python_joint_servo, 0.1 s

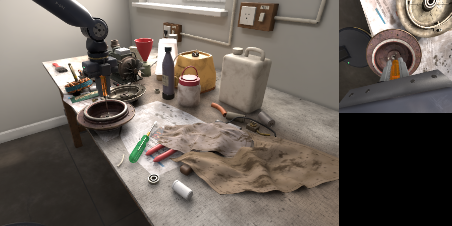R joints -5 57 74 0 50 89, 583 49 126, 0 0 -100, 99 11 0, 19. Torso joints 570. Base. Camera 348 -702 461, 50 71 -49, 82 -58 0
arm.servo_j([-0.092, 0.989, 1.284, 0.002, 0.869, 1.550])
arm.gripper.move(0.019)
torso.move(0.570)
base.move(0.000, 0.000, 0.000)

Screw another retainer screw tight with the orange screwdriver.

arm.servo_j([-0.091, 0.987, 1.288, 0.006, 0.869, 1.027])
arm.gripper.move(0.000)
